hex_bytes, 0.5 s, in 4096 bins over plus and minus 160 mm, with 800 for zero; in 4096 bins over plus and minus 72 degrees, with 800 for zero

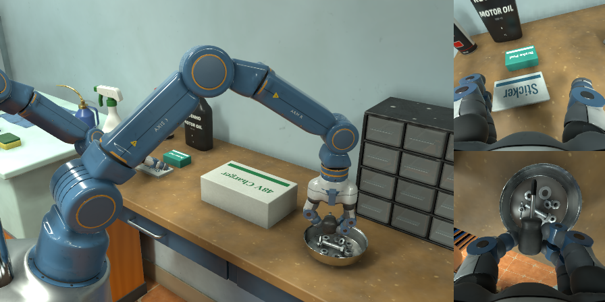R 229 576 892, 0 100 0, 97 0 -23, 27, tips 0 -25 115, 15 24 117, -16 26 118. L -251 607 1322, 63 48 61, 65 9 -75, 115, tips 0 72 116, 15 -71 117, -15 -71 117. Camera 1606, 0 41 91, 100 1 0

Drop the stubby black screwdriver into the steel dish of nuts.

73D8B89EE80A7FC887E44800800800800800800800800800800800800800800800000800800800800800800800800800
